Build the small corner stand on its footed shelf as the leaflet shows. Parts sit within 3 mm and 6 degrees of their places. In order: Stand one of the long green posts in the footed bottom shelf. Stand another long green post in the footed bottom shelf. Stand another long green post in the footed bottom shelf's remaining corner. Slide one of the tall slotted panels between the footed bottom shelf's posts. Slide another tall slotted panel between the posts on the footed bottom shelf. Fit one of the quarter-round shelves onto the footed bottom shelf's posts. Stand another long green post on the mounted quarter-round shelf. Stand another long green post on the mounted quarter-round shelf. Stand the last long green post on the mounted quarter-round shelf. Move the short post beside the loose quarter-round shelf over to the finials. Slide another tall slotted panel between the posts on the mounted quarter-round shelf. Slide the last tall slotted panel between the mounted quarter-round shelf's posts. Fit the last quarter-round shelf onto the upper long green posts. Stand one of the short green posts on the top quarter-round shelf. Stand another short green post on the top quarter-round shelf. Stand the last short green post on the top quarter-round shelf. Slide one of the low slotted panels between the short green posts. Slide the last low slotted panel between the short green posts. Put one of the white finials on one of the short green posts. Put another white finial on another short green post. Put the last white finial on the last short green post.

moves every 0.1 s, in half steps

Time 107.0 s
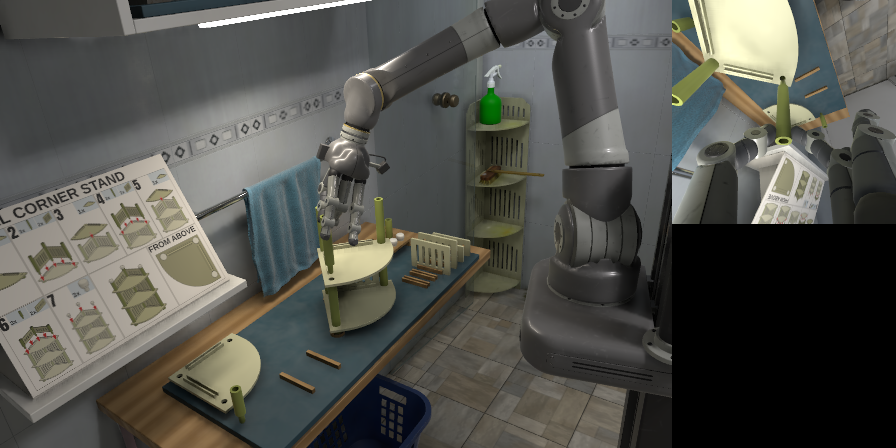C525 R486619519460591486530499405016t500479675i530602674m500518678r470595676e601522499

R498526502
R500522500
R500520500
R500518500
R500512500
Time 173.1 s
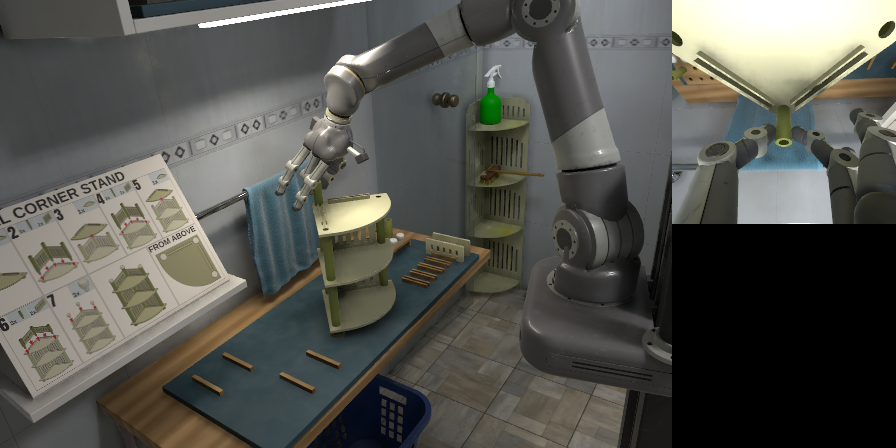C525 R481613556466590527433497426018t500478676i530595677m500519678r470594676e590522496

R502502500t500498500m500502500
Rt500497500m500503500
Rt500496500m500504500
Rt500493500i500515492m500507500r500514493
Rt500495500i500522487r500517491
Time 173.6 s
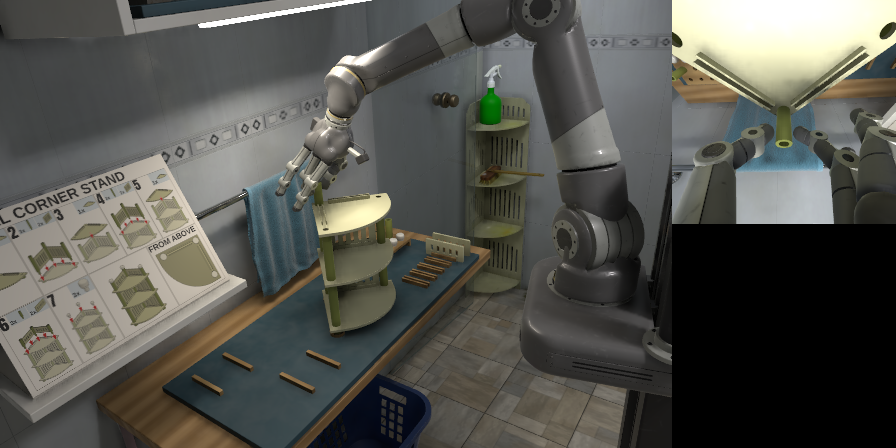C525 R481613556466590527433497426025t500474676i530595676m500523679r470595676e590522496

Ri500522486r500517490
R500494500i500514490r500516489
R500474500i500510492r500514490
R500452504r500511492
R502442522i500504496
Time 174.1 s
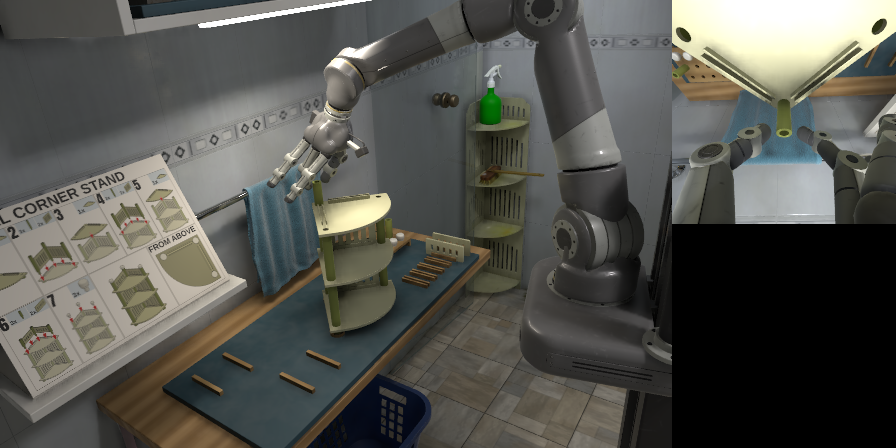C525 R481607556466590527433497426034t500470676i530622659m500528679r470623659e590522495

R506448544500502500500i500502498r500502498
R511482573500504500500
R513516595500504498500i500501499e493528561
R513538601500504498500r500503497e492534569
R515546599500506500500
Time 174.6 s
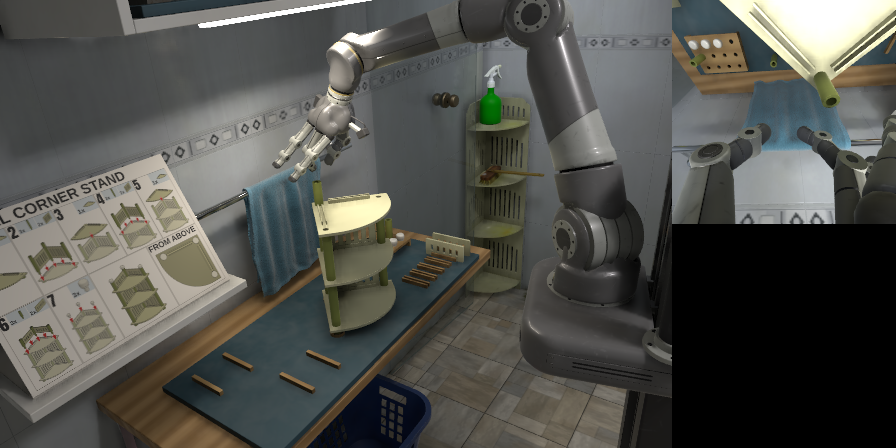C525 R484605577468590528431497428034t500470676i530624657m500528679r470622659e589527506

R518548593502506500500
R522550590502504500500
R530552590502504500500
R540554587502506500500
R547554578502506500500
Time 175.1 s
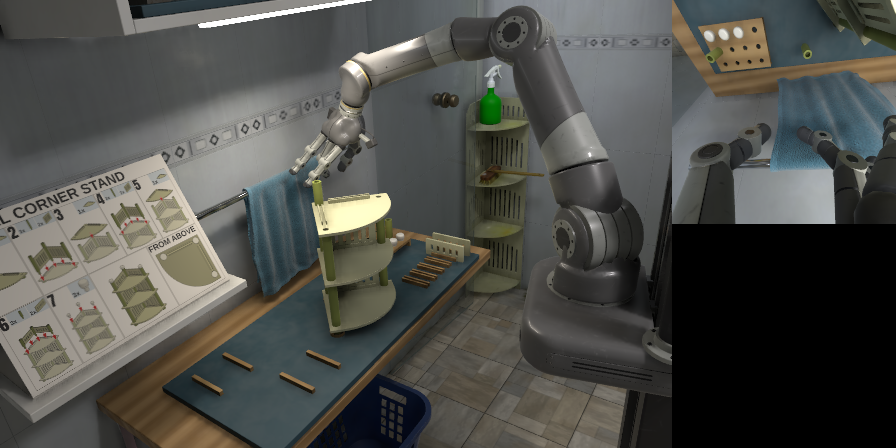C525 R491619601470591529427498431034t500470676i530624657m500528679r470622659e588536521

R555554573502506500500
R564552567502506500500
R572552562
R573556554502504500500e535520531
R573558550502506500500
